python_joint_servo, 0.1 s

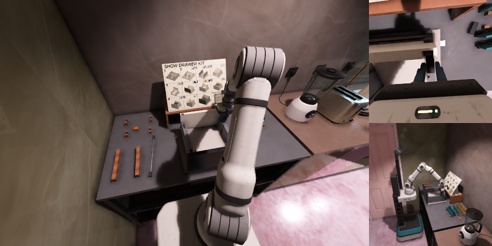R joints 26 33 100 0 47 -26, 553 -235 146, 1 0 -100, 0 -100 0, 24. Torso joints 565. Base. Camera 3 133 738, 68 -15 -71, -21 -98 0
arm.servo_j([0.448, 0.568, 1.747, 0.007, 0.819, -0.450])
arm.gripper.move(0.024)
torso.move(0.565)
base.move(0.000, 0.000, 0.000)

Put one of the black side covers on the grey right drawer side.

arm.servo_j([0.448, 0.569, 1.747, 0.008, 0.819, -0.448])
arm.gripper.move(0.029)
